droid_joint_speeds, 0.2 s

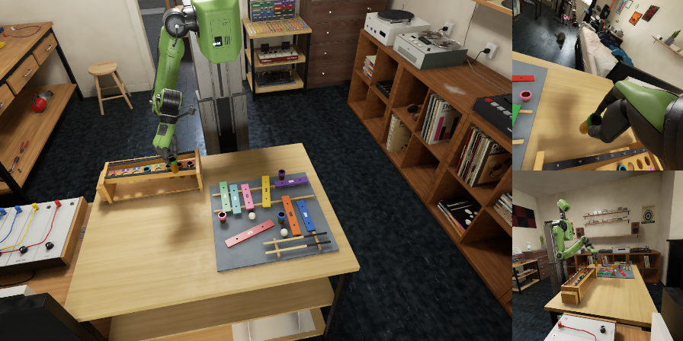R joints 6 22 123 -98 41, 473 -296 231, 3 2 -100, 81 -59 2, 14, tips 16 27 124, 15 66 125, 7 45 62, -10 43 56. Torso joints 843. Base. Camera 1426 -212 981, -71 18 -68, 28 96 -3

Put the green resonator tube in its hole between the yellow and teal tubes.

[0.00, 0.00, 0.00, 0.00, 0.00, 0.99, 0.000, 0.000, 0.000, 0.000, 0.000, 0.000, 0.000, 0.000, 0.000, 0.000, 0.000, 0.000, 0.000, 0.000, 0.000, -0.35]
